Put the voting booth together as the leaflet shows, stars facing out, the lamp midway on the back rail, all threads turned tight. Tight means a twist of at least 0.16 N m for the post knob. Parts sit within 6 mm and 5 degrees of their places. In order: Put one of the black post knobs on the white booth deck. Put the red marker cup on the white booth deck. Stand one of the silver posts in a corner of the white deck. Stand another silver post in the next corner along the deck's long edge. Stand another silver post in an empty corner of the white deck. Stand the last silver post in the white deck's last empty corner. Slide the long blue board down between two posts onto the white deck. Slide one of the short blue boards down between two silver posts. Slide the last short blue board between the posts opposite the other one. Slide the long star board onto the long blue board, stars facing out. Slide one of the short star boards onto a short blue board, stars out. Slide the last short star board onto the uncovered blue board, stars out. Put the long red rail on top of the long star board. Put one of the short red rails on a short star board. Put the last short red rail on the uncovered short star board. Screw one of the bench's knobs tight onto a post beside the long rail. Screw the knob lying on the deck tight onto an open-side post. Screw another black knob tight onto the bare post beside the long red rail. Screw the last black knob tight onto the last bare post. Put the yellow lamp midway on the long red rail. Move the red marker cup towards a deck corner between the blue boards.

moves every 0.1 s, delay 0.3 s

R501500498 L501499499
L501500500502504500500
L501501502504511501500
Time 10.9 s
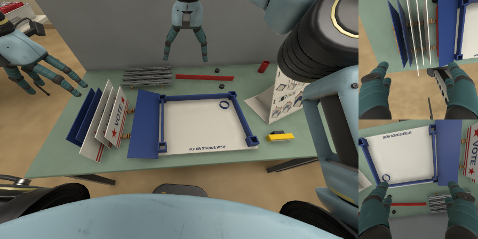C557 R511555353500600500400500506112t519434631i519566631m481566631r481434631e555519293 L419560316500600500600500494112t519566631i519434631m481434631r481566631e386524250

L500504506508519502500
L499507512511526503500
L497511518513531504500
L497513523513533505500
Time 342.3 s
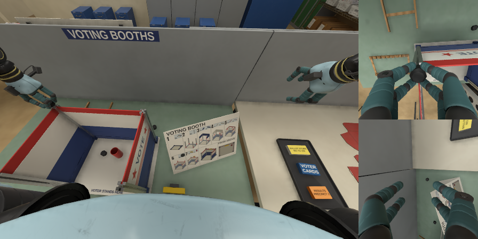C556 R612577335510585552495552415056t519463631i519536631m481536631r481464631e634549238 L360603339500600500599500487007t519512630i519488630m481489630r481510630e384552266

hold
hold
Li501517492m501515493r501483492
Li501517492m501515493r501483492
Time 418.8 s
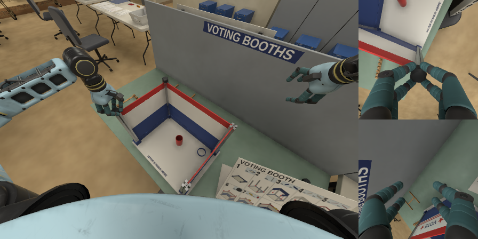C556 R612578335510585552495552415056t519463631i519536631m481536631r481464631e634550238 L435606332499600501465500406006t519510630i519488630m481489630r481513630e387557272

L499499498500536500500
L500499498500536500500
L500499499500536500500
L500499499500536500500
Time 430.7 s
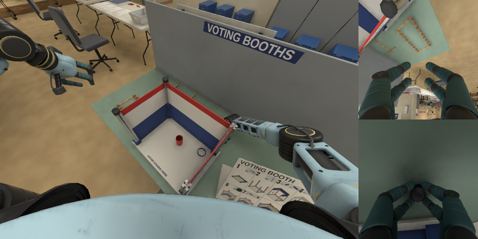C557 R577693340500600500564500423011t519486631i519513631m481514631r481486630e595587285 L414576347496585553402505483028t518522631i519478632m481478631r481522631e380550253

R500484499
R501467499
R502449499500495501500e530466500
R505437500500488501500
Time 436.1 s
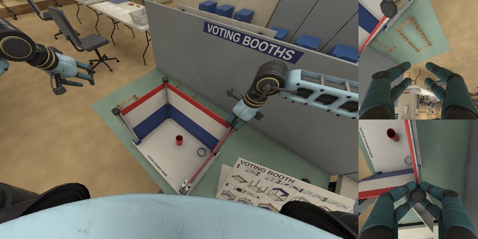C556 R563606315500600500579500562006t519489630i519511630m481511630r481488630e624547269 L414577347496585553402505483028t518522631i519478632m481478631r481522631e380550254

Ri502485493m502485493r502517492
Ri502485493m502485493r502517492
R501501499i502485493m502485493r502517492
R501501499500514500500i502485493m502485493r502517492
R501501499500535500500i502485493m502485493r502517492
R501501499500555500500i502486493m502485493r502517492
R501501499500566500500i502486493m502485493r502517492e499497501
R501501499500570500500i502486494m502485493r502517492
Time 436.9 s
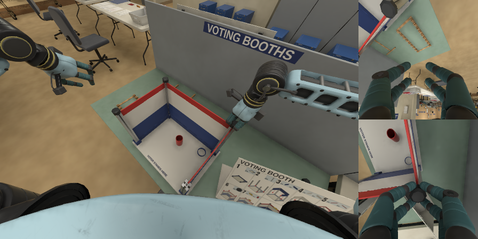C556 R563606315500600500580500560006t519489630i519511630m481511630r481488629e624547269 L414577347496585553402505483028t518522631i519478632m481478631r481522631e380550254

R501500499500572500500i502486494m502485493r502517492
R500500499500572500500i502486494m502485493r502517492
R500500499500572500500i502486493m502485493r502517492
R500500499500572500500i502486493m502485493r502517492e500499501
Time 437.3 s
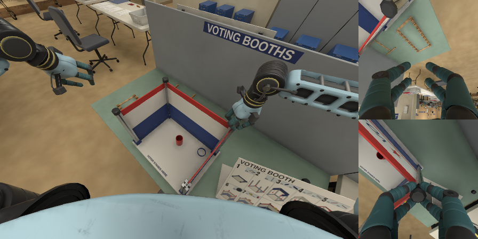C556 R563606315500600500600500500006t519489630i519511630m481511630r481488629e624546269 L414577347496585553402505483028t518522631i519478632m481478631r481522631e380550254

R501500498500572500500i502486493m502485493r502517492
R501500498500572500500i502486494m502485493r502517492
R501500499500571500500i502486494m502485493r502517492e499498501
R500500499500571500500i502486494m502485493r502517492
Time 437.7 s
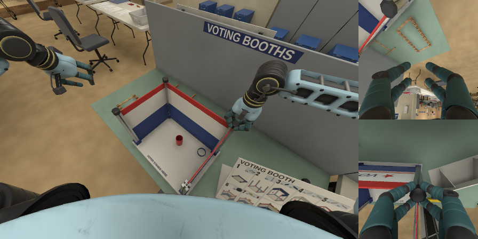C556 R563606315500600500570500429006t519489630i519511630m481511630r481488629e624546269 L414576347496585553402505483028t518522631i519478632m481478631r481522631e380550254

R500500499500571500500i502486493m502485493r502517492
R500500499500572500500i502486493m502485493r502517492
R501500499500572500500i502486493m502485493r502517492e499498501
R501500499500572500500i502486494m502485493r502517492
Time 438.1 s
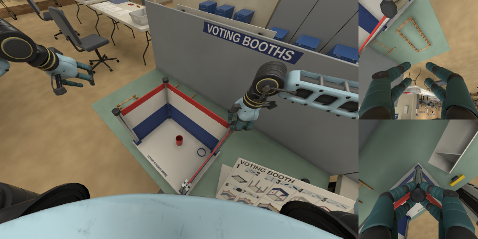C556 R563606315500600500498500400006t519489630i519511630m481511630r481488629e624546269 L414577347496585553402505483028t518522631i519478632m481478631r481522631e380550254

R501500499500571501500i502486494m502485493r502517492
R500500499500571501500i502486494m502485493r502517492
R501500499500571500500i502486493m502485493r502517492e500497500
R501500499500558500500i502486493m502485493r502517492
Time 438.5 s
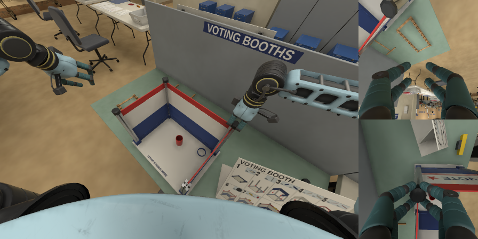C556 R563606315500600500427500431006t519489630i519511630m481511630r481488629e624545269 L414577347496585553402505483028t518522631i519478632m481478631r481522631e380550254

R501500499500537500500i502486493m502485493r502517492
Ri502486494m502485493r502517492
Rt499509496i502486494m502485493r502517492
Ri502486494m502485493r502517492
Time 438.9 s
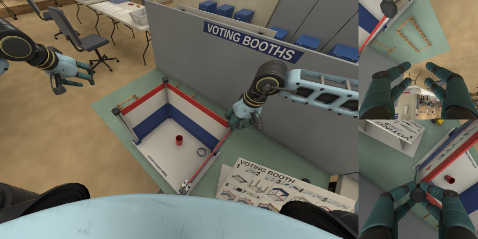C556 R563606315500600500400500501006t519489630i519511630m481511630r481488629e624545269 L414576347496585553402505483028t518522631i519478632m481478631r481522631e380550254

Ri502486493m502485493r502517491
Rt499506498i502490496m502489496r502512495
Rt500502500i500497499m500497499r500504499
Rt500499500i500501500m500501500r500499500
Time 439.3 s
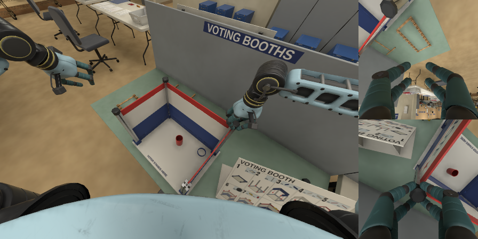C556 R563606315500600500401500516007t519488630i519511630m481512630r481488630e624545269 L414576347496585553402505483028t518522631i519478632m481478631r481522631e380550254

Rt500497500i500503500m500503500r500497500
R500501499501495500500t500494500i500505500m500505500r500495500
R500501499501476500500t500493500i500507500m500507500r500493500
R500500498500455500500t499492501i500509501m500508501r500492501
R500499498500439500500t499496501m500506501r500495501
R500499498500432500500i500503501m500502501r500498501
R500499499500430500500e500500501
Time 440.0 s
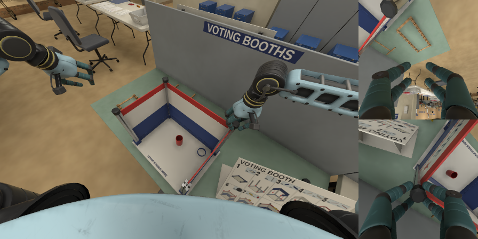C556 R563606315500600500400500503019t519482630i519517630m481517630r481482630e624545269 L414576347496585553402505483028t518522631i519478632m481478631r481522631e380550254

R501500499500430499500t500501500i500499500
R501500499500430499500
R501500499500429500500
R500499499500429500500e499499501
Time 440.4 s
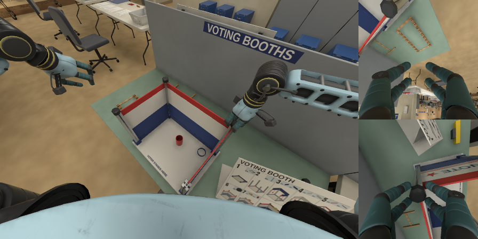C556 R563606315500600500424500435026t518479631i519522631m481521631r481479631e624546269 L414577347496585553402505483028t518522631i519478632m481478631r481522631e380550254

R501499499500429500500
R500499499501430500500
R501499498500430500500
R501500498500429500500
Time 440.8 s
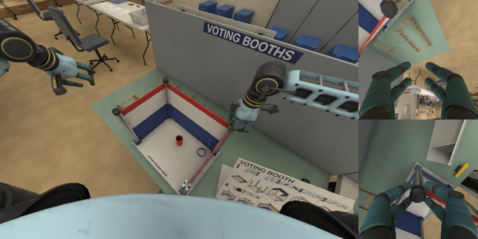C556 R563606315500600500492500400025t518480631i519521631m481521631r481479631e624546269 L414577347496585553402505483028t518522631i519478632m481478631r481522631e380550253

R501500499500429500500e500498500
R500500499500429500500
R500499499500430500500
R500499499500430500500
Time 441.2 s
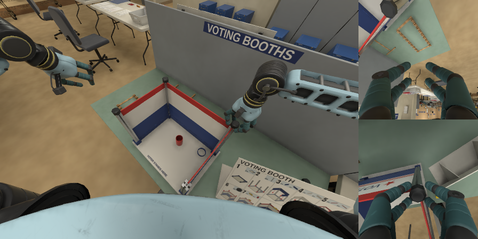C556 R563606315500600500557500418025t518480631i519521631m481521631r481479631e624546269 L414576347496585553402505483028t518522631i519478632m481478631r481522631e380550254

R501499499500429500500
R501500499500429500500
R501500499500429500500e500499500
R500500499500429500500
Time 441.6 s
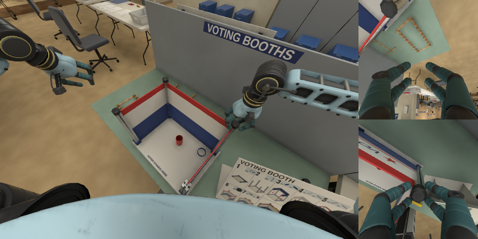C556 R563606315501600500600499492025t518480631i519521631m481521631r481479631e624546269 L414576347496585553402505483028t518522631i519478632m481478631r481522631e380550254

R500499499500429500500
R500499499500430500500
R501499499500430500500
R501500499500430500500e500500500
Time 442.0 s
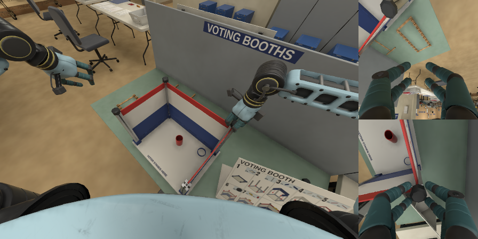C556 R563606315501600500576499565025t518480631i519521631m481521631r481479631e624546269 L414576347496585553402505483028t518522631i519478632m481478631r481522631e380550254

R501500498500429500500
R500500498500429500500
R500500498500434500500
R500499499500453500500
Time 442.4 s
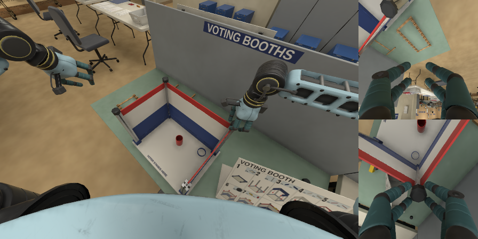C556 R563606315500600501508499600025t518480631i519521631m481521631r481479631e624547269 L414576347496585553402505483028t518522631i519478632m481478631r481522631e380550254

hold
hold
hold
hold
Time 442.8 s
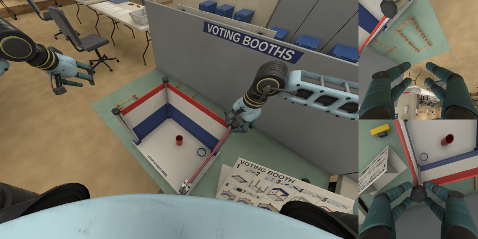C556 R563606315500600501445499583025t518480631i519521631m481521631r481479631e624547269 L414577347496585553402505483028t518522631i519478632m481478631r481522631e380550254

Rt500501500m500498500r500501500
R501500499t500505500i500496500m500494500r500505500
hold
R501500499500501500500t500505500i500496500m500494500r500505500
Rt500505500i500496500m500494500r500505500
R501500499500502500500t500505500i500496500m500494500r500505500
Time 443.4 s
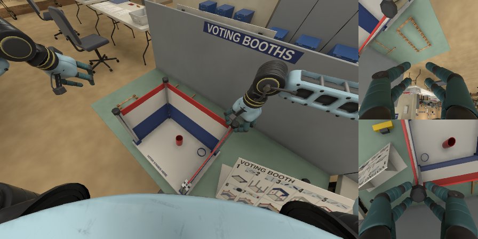C556 R563606315500600501441499581023t518481631i519520631m481519631r481480631e624547269 L414577347496585553402505483028t518522631i519478632m481478631r481522631e380550254

Rt501500500i500496500m500499499r500505500
R500500499500502500500i500495500r500501500
R500500499500505500500t500506498i500494498m500490496r500507497
R500500499500521500500t500511496i500487495m500483494r500514494
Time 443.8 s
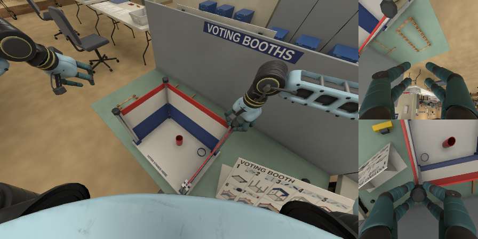C556 R563606315500600500442500581014t518486631i519516631m481515632r481485631e624547269 L414577347496585553402505483028t518522631i519478632m481478631r481522631e380550254

R501500499500540500500t500515494i500482491m500478490r500520490e499497501
R501499499500557500500
R501499498500565500500
R500499498500569500500t499511495
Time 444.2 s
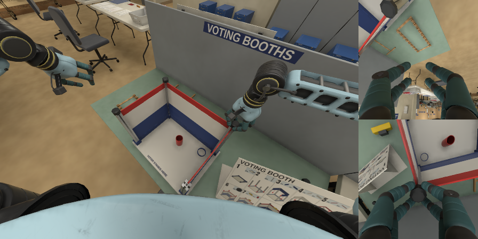C556 R563606315500600500448500585010t519487631i519513631m481513631r481487631e624548269 L414577347496585553402505483028t518522631i519478632m481478631r481522631e380550254

R500499498500570500500e499498501
R500499499501571500500
R500498499501571500500
R500498499501571501500
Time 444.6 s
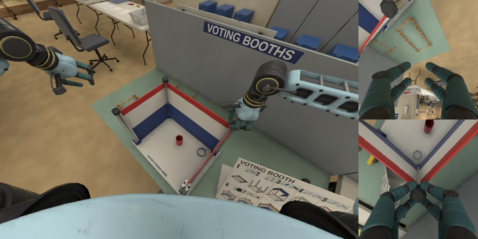C557 R563606315500600500502500600005t520490630i519511630m481512631r481488630e624547269 L414577347496585553402505483028t518522631i519478632m481478631r481522631e380550253

R501498499501571501500e499497500
R501499499500570501500
R501499498500570500500
R500499498500570500500
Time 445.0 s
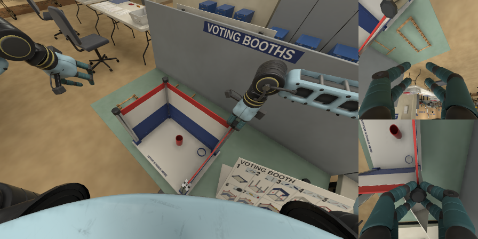C557 R563606315500600500578500562005t520490630i519511630m481512631r481488630e624546269 L414576347496585553402505483028t518522631i519478632m481478631r481522631e380550254

R500499498500571500500
R500499499501571500500
R500499499501571500500e499497501
R500499499500571500500
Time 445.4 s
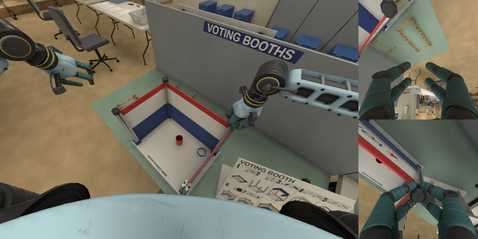C556 R563606315500600500600500499005t520490630i519511630m481512631r481488630e624546269 L414576347496585553402505483028t518522631i519478632m481478631r481522631e380550254

R500499499500571500500
R501499499500571500500
R501499499500571500500
R501499499500570500500e500497500
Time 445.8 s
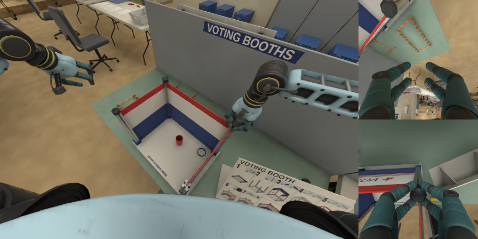C556 R563606315500600500563500422005t520490630i519511630m481512631r481488630e624546269 L414576347496585553402505483028t518522631i519478632m481478631r481522631e380550254

R500499498500570500500
R500499499500571500500
R500499498500571500500
R500499499500571500500
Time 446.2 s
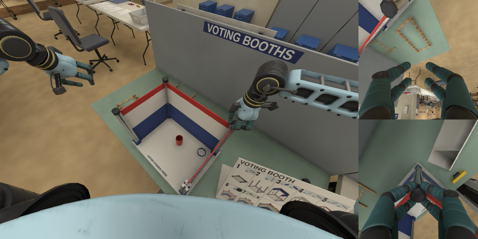C556 R563606315500600500499500400005t520490630i519511630m481512631r481488630e624546269 L414576347496585553402505483028t518522631i519478632m481478631r481522631e380550254

R501499499500571500500e499497501
R501499499500571500500
R501499499500567500500
R500498499500549500500
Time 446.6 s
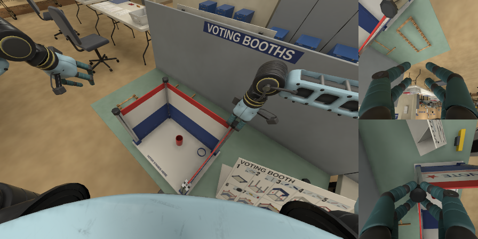C557 R563606315500600500422500437005t520490630i519511630m481512631r481488630e624546269 L414576347496585553402505483028t518522631i519478632m481478631r481522631e380550253

hold
hold
hold
R501499498
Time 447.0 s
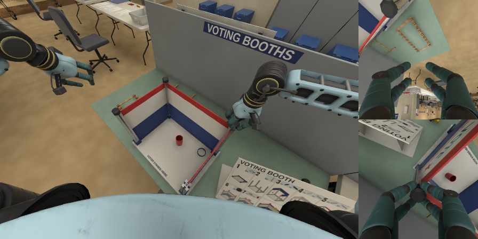C556 R563606315500600500400500499005t520490630i519511630m481512631r481488630e624545269 L414577347496585553402505483028t518522631i519478632m481478631r481522631e380550253

hold
Rt499509496i500487494m500483492r500515493
Rt499501499i500495498m500493497r500506497
Rt499493500i500505500m500505499r500495500
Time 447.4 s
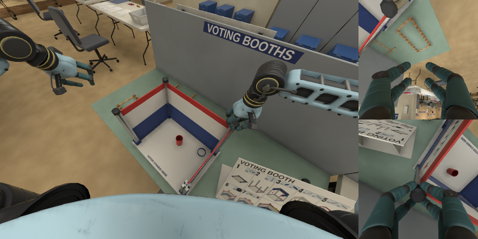C557 R563606315500600500401500515005t520490630i519511630m481512631r481488630e624545269 L414577347496585553402505483028t518522631i519478632m481478631r481522631e380550253

R500499498t499490501i500509501m500509500r500491501
R500499498500489500500t499490501i500510501m500509500r500491501
R500499498500468500500i500509501m500507501
R500500499500448500500t500498500i500503500m500503500r500497500
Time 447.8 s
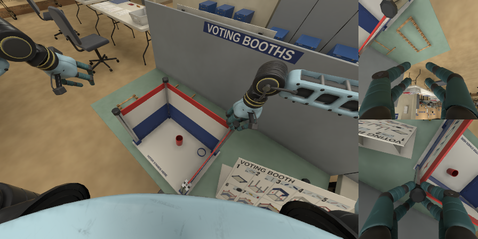C556 R563606315500600500401500515011t519486630i519513630m481514630r481486630e624545269 L414577347496585553402505483028t518522631i519478632m481478631r481522631e380550253

R501500499500436500500m500500501r500500499e499499501
R501500499500431500500t500501500i500499500m500499500r500501500
R501499499500430500500t500501500
R500499499500429500500
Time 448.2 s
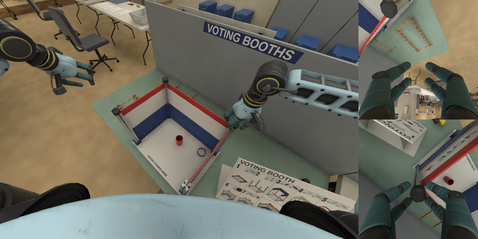C556 R563606315500600500401500488028t519478631i519522631m481521631r481479631e624546269 L414577347496585553402505483028t518522631i519478632m481478631r481522631e380550254

R500499499500429500500
R500500498500429500500e499498501
R501500498500429500500
R501499499501429500500
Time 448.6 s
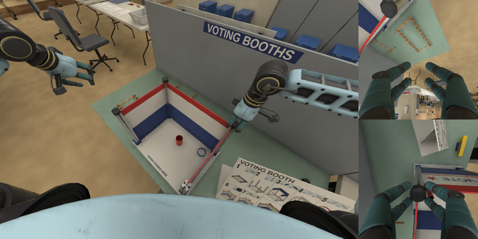C556 R563606315500600500445500416026t519479631i519521631m481521631r481479631e624546269 L414577347496585553402505483028t518522631i519478632m481478631r481522631e380550254

R501499499501430500500
R500499499501430500500
R500500499500430500500
R500500499500429500500e500501501
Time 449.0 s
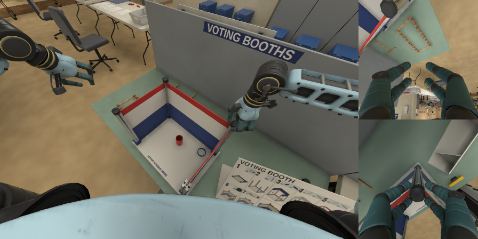C556 R563606315500600500511500401026t519479631i519521631m481520631r481479631e624545269 L414576347496585553402505483028t518522631i519478632m481478631r481522631e380550254

R501500499500429500500
R501499499500429500500
R501499498500429500500
R501499498500429500500e501499499
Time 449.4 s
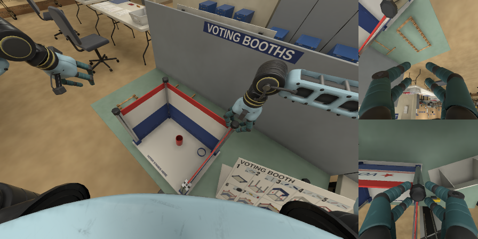C556 R563606315500600500578500437026t519479631i519521631m481520631r481479631e624546269 L414576347496585553402505483028t518522631i519478632m481478631r481522631e380550254

R500499499500430500500
R500500499500430500500
R500500499500430500500
R501500499500429500500
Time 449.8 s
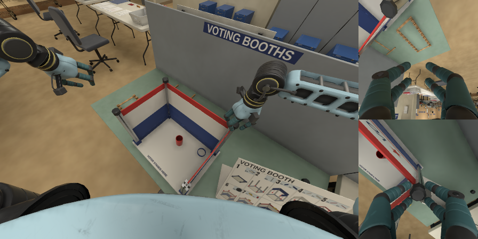C556 R563606315500600500598500521026t519479631i519521631m481520631r481479631e624547269 L414577347496585553402505483028t518522631i519478632m481478631r481522631e380550253

R501499499500429501500e499498500
R501499499500429500500
R500499499500429500500
R500499499500429500500
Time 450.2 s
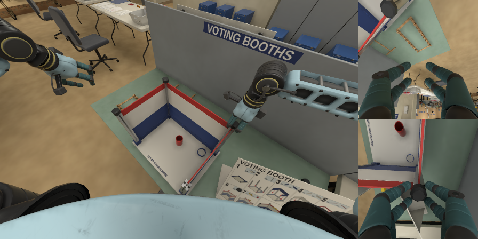C556 R563606315500600500563500578026t519479631i519521631m481520631r481479631e624547269 L414577347496585553402505483028t518522631i519478632m481478631r481522631e380550253

R500500499500429500500
R501500499500441500500
R501500499500462500500
hold
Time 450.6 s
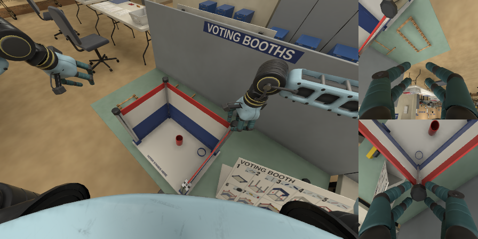C556 R563605315500600500479500598026t519479631i519521631m481520631r481479631e624546269 L414576347496585553402505483028t518522631i519478632m481478631r481522631e380550254

hold
hold
hold
R500500498500501500500t500505500i500495500m500495500r500505500
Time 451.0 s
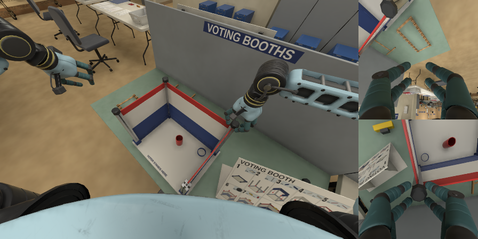C556 R563605315500600500441500581026t519479631i519521631m481520631r481479631e624547269 L414576347496585553402505483028t518522631i519478632m481478631r481522631e380550254

hold
Rt500505500r500505500
R501499499500501500500t500505500i500495500m500495500r500506500
R501499499500502500500t500505500i500495500m500495500r500506500
Rt500505500m500498500r500501500
